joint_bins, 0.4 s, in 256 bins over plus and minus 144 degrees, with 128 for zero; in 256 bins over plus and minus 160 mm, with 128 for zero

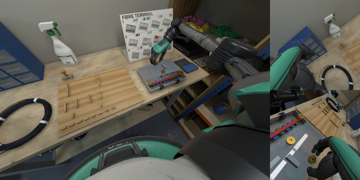R joints 77 44 -71 45 113 -96 -104, 539 -329 968, 1 2 -100, -26 97 1, 40, tips 15 20 124, 24 74 125, 6 74 125, -10 40 66, -22 39 60. L joints 93 86 -40 117 89 -106 37, 362 378 1301, 0 -1 -100, -99 -16 0, 96, tips 15 12 123, 21 -106 124, 4 -106 125, -13 -107 122, -28 -104 102. Torso joints 317. Base. Head -18 52. Camera 96 -23 1362, 54 -19 -82, -30 -95 2

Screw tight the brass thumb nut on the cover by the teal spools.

128 127 128 127 127 127 126 104 128 128 128 128 128 128 128 128 128 128 128 128 128 128 128 128 128 128 128 128 128 128 255 128 128 128 128 128 128 128 128 128 128 128 128 128 128 128 128 128 128 128 128 128
